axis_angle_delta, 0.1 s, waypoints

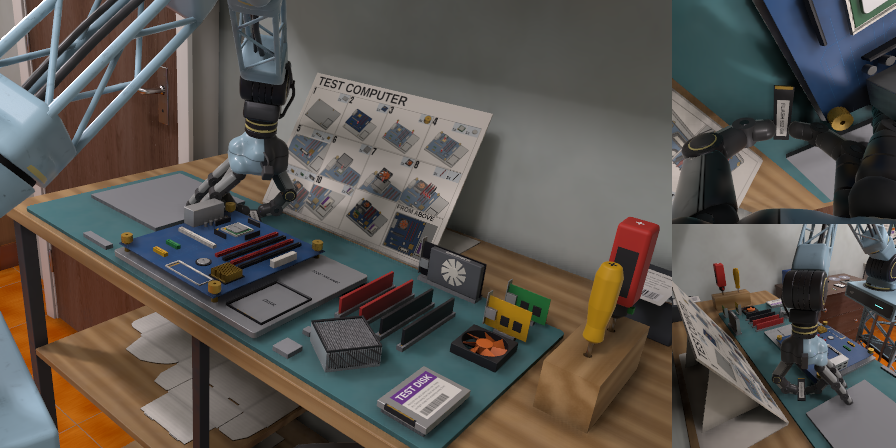R 686 450 14, 1 14 -99, -92 38 4, 14, tips 0 -22 158, 30 116 164, 0 15 160, -30 116 164. Base. Camera 79 -598 514, 57 72 -39, 80 -59 8

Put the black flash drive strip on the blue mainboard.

position: 0.1 -0.1 0.0; rotation: 0.30 -0.87 0.39 1.0; gripper: 0.0; thumb: 0.0 0.3 -0.2; index: 0.0 -0.7 0.4; middle: 0.0 -0.5 -0.2; ring: 0.0 -0.7 0.5
base: 0.0 0.0 0.0
